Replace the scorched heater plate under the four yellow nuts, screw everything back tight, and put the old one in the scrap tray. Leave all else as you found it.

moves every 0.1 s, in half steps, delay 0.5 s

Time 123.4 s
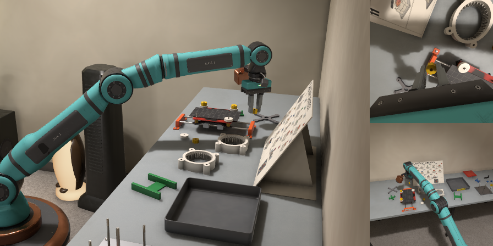C521 R570646671500600500408500461024

R493572502500512497500
R496572502
R497554500
R497532500
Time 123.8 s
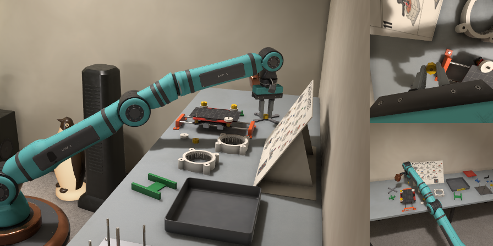C521 R580653671500600500402500479024

hold
R497502500500500500515
R497498500
hold
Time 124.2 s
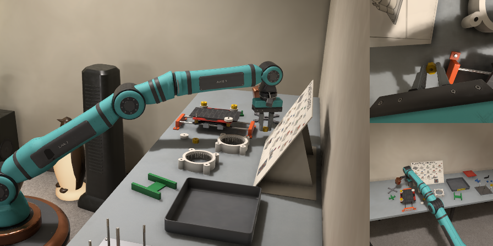C521 R580667671500600500401500487024

hold
hold
hold
R497478500
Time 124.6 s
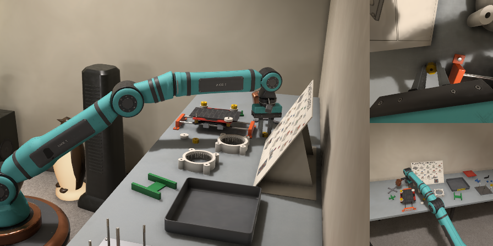C521 R580671671500600500401500487035

R497454500500502500500
R499418501500516500500
R497394500500534500500
R485386502500562500500
R466392502500584500507
R450422501500586500500
